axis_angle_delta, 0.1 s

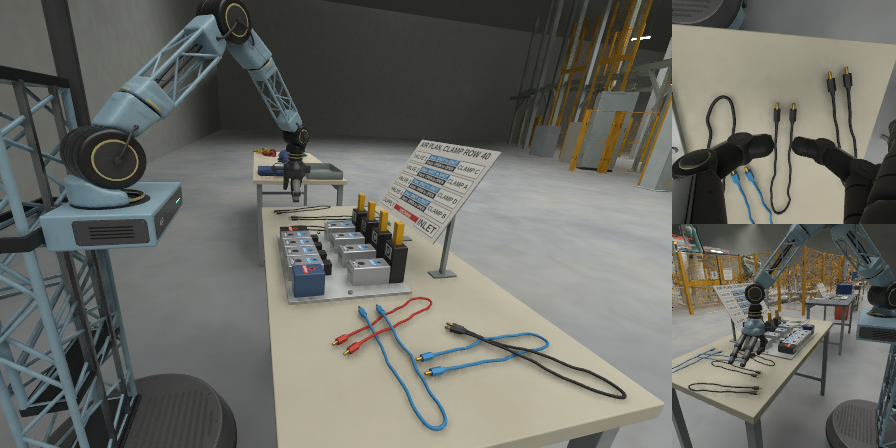R 581 477 960, 0 10 -100, 3 99 10, 20, tips 0 -24 158, 30 125 157, 0 19 160, -30 125 157. Base. Camera 377 -852 1309, 27 91 -32, 96 -27 5

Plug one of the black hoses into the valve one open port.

position: 0.0 -0.1 -0.8; rotation: 0.88 0.48 0.00 0.7; gripper: 1.8; thumb: 0.0 0.0 -0.1; index: 0.0 0.0 0.1; middle: 0.0 -0.1 -0.1; ring: 0.0 0.0 0.1
base: 0.0 0.0 0.0
